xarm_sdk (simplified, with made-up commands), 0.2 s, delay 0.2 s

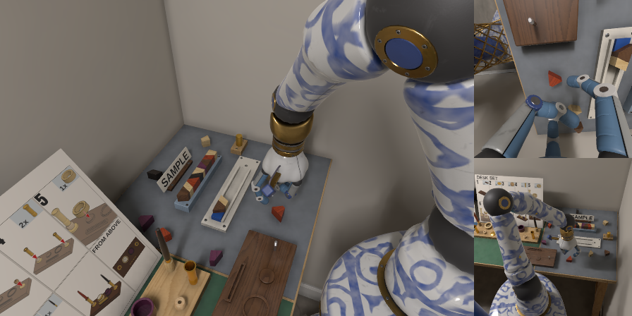R 300 -194 76, 1 -1 -100, 62 -79 1, 49, tips 0 28 102, 30 17 147, -30 17 147. Base. Camera 348 259 606, 8 -73 -67, -100 -9 -2
arm.set_servo_cartesian([299.7, -193.9, 75.7, 179.4, -0.2, 38.1])
arm.set_gripper_position(290)
arm.move_thumb(0.0, 28.4, 102.3)
arm.move_index(29.8, 16.6, 146.5)
arm.move_middle(-29.6, 17.3, 146.7)
base.move(0.0, 0.0, 0.0)

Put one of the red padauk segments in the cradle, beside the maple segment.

arm.set_servo_cartesian([291.8, -192.6, 68.4, 179.6, 0.0, 38.4])
arm.set_gripper_position(292)
arm.move_index(29.7, 16.6, 146.4)
arm.move_middle(-29.9, 17.4, 146.9)
base.move(0.0, 0.1, 0.0)
